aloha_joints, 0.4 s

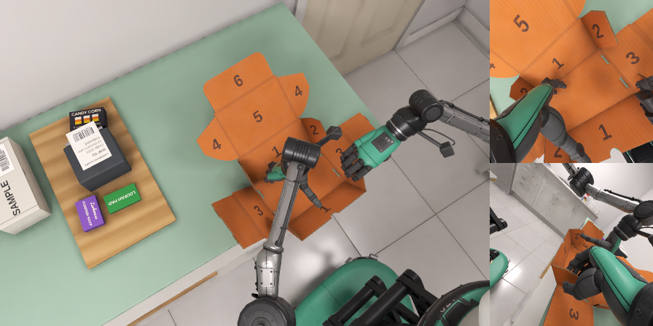R joints 50 52 -35 110 102 -76 -45, 440 -116 76, 1 21 -98, 4 98 21, 20, tips 15 30 124, 21 64 125, 4 64 125, -12 65 121, -28 68 109. L joints 85 20 -71 79 74 -102 54, 500 30 54, -59 3 -81, -80 3 59, 96, tips 15 32 111, 21 -124 112, 2 -139 105, -13 -126 109, -29 -120 89. Torso joints 230. Base. Camera 392 317 962, 26 -24 -94, -63 -78 2
[1.481, 0.346, -1.233, 1.386, 1.295, -1.777, 0.935, 1.00, 0.015, 0.032, 0.111, 0.021, -0.124, 0.112, 0.002, -0.139, 0.105, -0.013, -0.126, 0.109, -0.029, -0.120, 0.089, 0.873, 0.901, -0.616, 1.924, 1.781, -1.325, -0.785, 0.20, 0.015, 0.030, 0.124, 0.021, 0.064, 0.125, 0.004, 0.064, 0.125, -0.012, 0.065, 0.121, -0.028, 0.068, 0.109, 0.230, 0.000, 0.000, 0.000]

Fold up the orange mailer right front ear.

[1.461, 0.334, -1.241, 1.342, 1.322, -1.790, 0.915, 1.00, 0.015, 0.032, 0.111, 0.021, -0.125, 0.111, 0.003, -0.121, 0.116, -0.012, -0.126, 0.108, -0.030, -0.121, 0.089, 0.888, 0.878, -0.631, 1.921, 1.762, -1.323, -0.766, 0.08, 0.015, 0.037, 0.123, 0.021, 0.057, 0.124, 0.004, 0.060, 0.125, -0.012, 0.060, 0.121, -0.028, 0.063, 0.109, 0.229, 0.000, 0.000, 0.000]
